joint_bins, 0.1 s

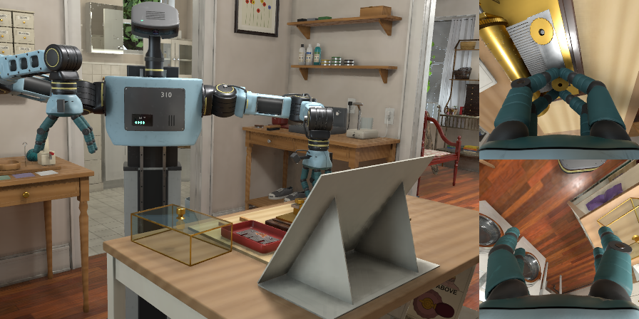R joints 113 56 -97 106 -74 98 144, 447 -235 241, 0 0 -100, 7 100 0, 112, tips 19 -66 131, 19 66 131, -19 66 131, -19 -66 131. L joints 62 81 -63 98 -94 89 -149, 437 450 98, 0 0 -100, -96 -26 0, 0, tips 19 6 129, 19 -6 130, -19 -6 130, -19 6 130. Torso joints 677. Base. Camera 1703 -62 435, -96 21 -18, 21 98 3

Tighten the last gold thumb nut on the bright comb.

128 128 128 128 128 128 128 255 128 128 128 128 128 128 128 128 128 128 128 128 127 128 129 128 128 129 170 36 128 128 128 128 128 128 128 128 128 128 128 128 128 128 128 128
